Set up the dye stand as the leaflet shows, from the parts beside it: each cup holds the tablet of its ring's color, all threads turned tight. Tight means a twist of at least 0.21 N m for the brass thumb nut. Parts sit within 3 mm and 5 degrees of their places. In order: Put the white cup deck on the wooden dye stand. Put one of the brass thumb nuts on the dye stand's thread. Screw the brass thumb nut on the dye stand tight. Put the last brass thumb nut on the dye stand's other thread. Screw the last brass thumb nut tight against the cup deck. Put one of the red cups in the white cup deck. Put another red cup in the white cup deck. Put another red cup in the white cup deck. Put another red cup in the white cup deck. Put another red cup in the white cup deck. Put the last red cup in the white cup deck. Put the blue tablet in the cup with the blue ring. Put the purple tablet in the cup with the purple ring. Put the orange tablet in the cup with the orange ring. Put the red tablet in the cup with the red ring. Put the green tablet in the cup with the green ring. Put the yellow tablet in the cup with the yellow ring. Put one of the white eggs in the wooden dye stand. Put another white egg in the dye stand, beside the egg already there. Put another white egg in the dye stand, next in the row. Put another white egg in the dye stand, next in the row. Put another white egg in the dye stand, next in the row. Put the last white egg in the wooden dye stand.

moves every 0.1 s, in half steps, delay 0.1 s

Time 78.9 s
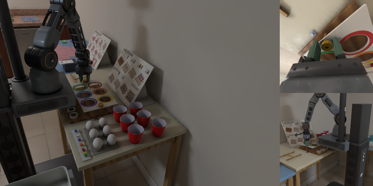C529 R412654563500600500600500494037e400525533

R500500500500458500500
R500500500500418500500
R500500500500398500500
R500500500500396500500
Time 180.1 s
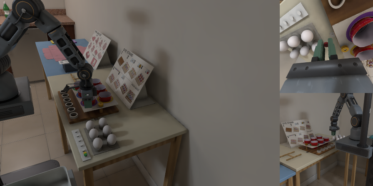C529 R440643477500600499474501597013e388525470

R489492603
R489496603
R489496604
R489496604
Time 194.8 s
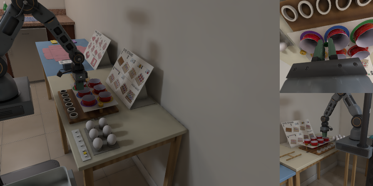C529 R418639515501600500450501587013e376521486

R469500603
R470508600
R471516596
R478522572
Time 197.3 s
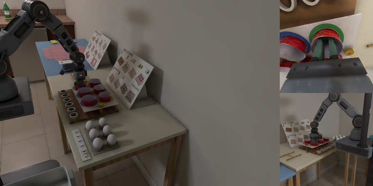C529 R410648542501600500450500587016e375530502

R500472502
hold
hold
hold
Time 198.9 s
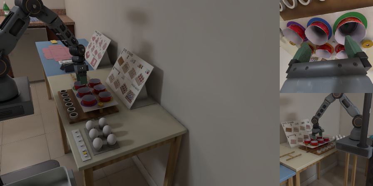C529 R417639530512597481452523584094e373526499

hold
R498526500
R498552498
R500572498
R500578500
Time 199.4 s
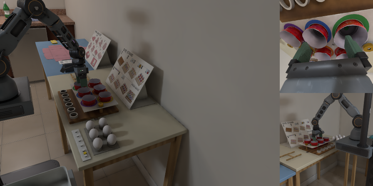C529 R417646530512597480452523584094e377532503

R500564500
R500540500500500500500
R500524500
R500516500
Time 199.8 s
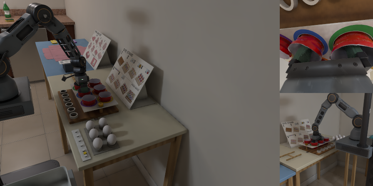C529 R417659530512597480452523585094e381539507

R500508500
hold
R498502500
hold
R496502501
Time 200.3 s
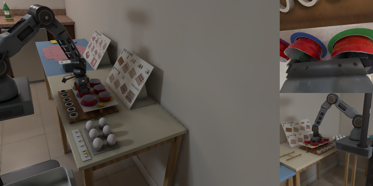C529 R417660530512597481452523585094e381539507

R496502501
hold
R498498500
R498482500
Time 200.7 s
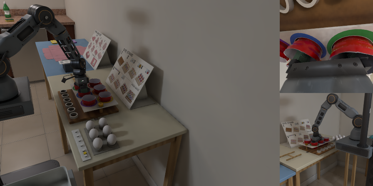C529 R417660531512597481452523585094e381539507

R500462500
R500440500
R500428500
R500436500
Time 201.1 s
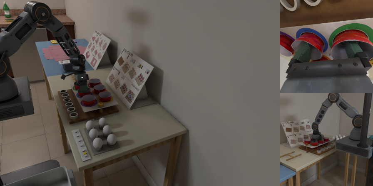C529 R416650531512597481452523585094e376531503

R502450502
R515464511
R525474519
R517486515
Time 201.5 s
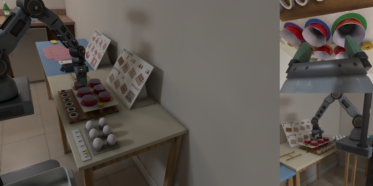C529 R418640532512597480452523585094e374528500

hold
hold
hold
hold
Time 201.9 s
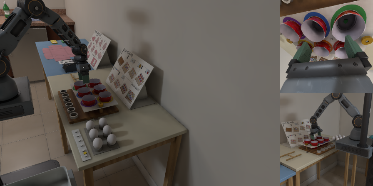C529 R420639533512597480452523585094e375528500

hold
R504486481500510502460
R509472457502520502460
R518474429504528501460
R523486407504534501500
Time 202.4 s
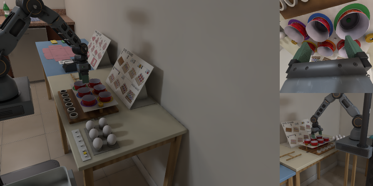C529 R421635527509598481460521589092e375524494

R525496397504536501460
R525502395504536501460
R525506395504538501460
R525510395504538501463
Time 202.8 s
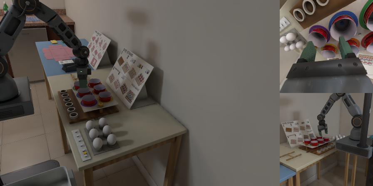C529 R426635504503598483486517597056e378521483

R525512395504536501500
R527514396504536499500
R525516397504538499500
R525518397504538499500
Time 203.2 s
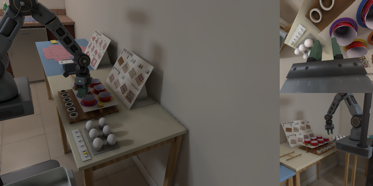C529 R432637481498599487514513598024e383521472

R527520398503536497500
R527522396503536497500
R527524396503536497500
R527524398505538497500
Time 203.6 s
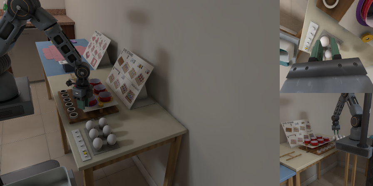C529 R437642458496600491541510591024e389525460

R528526400503538497500
R527530398503536497500
R527532398503536495500
R526534400503538495500
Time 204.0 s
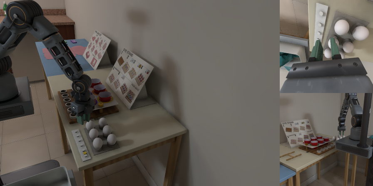C529 R442648436497600496565505576024e394532447

R527542404503538495500
R524546411501534496500
R519546435501528496500
R512540461502520498500
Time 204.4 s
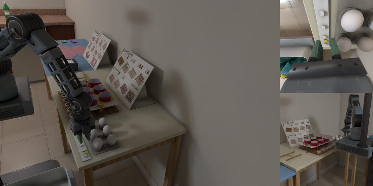C529 R447657415499600499583501555024e399542435

R506524482500510498500
hold
R500500502
hold
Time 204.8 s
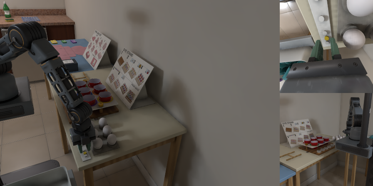C529 R448661412500600500587500550024e400545433

hold
hold
R500516500
R498532498
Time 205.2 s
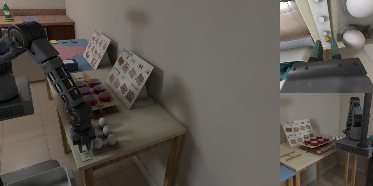C529 R448663412500600499587500550024e401545433

R498534498
R500526500
R500514500
hold
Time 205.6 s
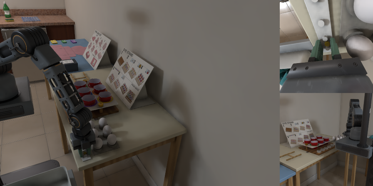C529 R448669412500600499587500550024e403549432

hold
R500500500500500500487
hold
hold
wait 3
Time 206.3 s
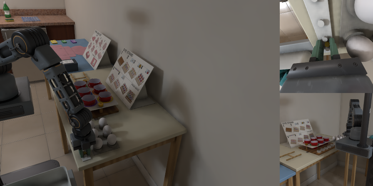C529 R448669412500600499587500550013e403550432

hold
hold
R501472504500500500497
R501446514
R502432540
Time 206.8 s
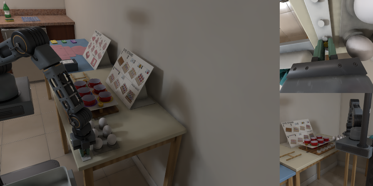C529 R448664412500600499587500550013e401545434

R504432569
R507442591
R505454601
R506464605
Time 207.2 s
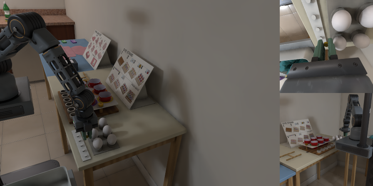C529 R449651428500600499587500550013e397535446

R508472605
R508478607
R507482609
R507484609
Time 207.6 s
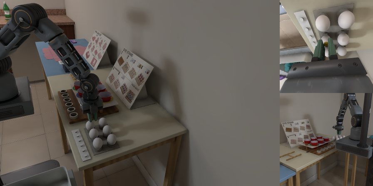C529 R451645452500600499587500550013e395531458

R509486609
R509490611
R509494611
R509496611
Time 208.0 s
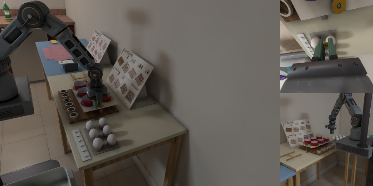C529 R453642476500600499587500550013e395531470

R507498609
R507502609
R508506605
R505512583
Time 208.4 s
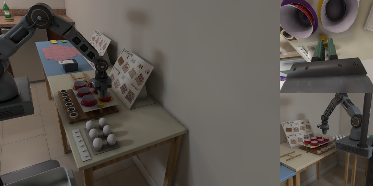C529 R455642500500600499587500550013e396536482

R503516554
R501510526
R502504508
hold
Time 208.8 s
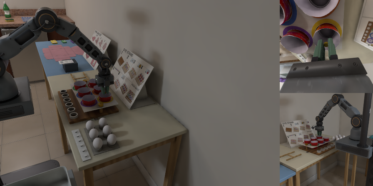C529 R456644511500600499587500550013e397539486

hold
hold
hold
R500524500
R500552500
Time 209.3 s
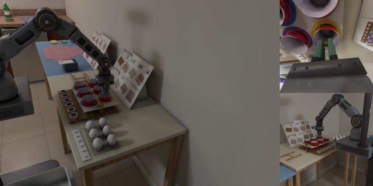C529 R456646511500600499587500550013e397540486

R500568500
R500568500
R500552498
R500532500500500500503
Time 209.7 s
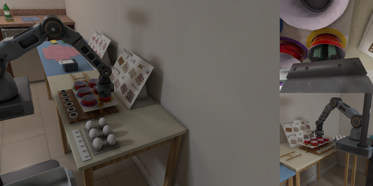C529 R456660511500600499587500550013e402548488

R500514500
R500502500
R500480500
R500458500
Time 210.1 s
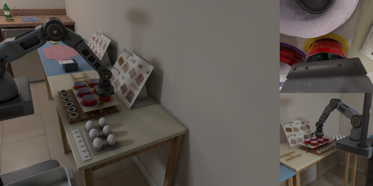C529 R456660511500600499587500550016e402549488

R500440500
R500432500
R500438500
R500450500
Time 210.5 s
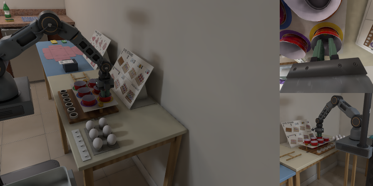C529 R456647511500600499587500550016e398540486

R500472500
hold
hold
hold
R488490492497500505540
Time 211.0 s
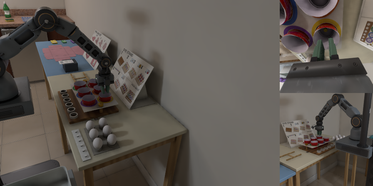C529 R456643511500600499587500550016e396538485

R474482485492500512540
R458480476490500519540
R449482472487500523540
R456488475488500521540
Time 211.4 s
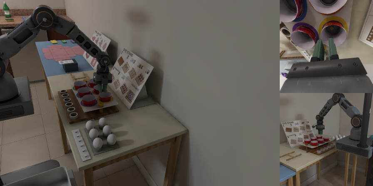C529 R449640507490599493586512549023e394535484

R470498482491500514540
R486502491495500507540
R495500497498500502540
R498500500500500502539
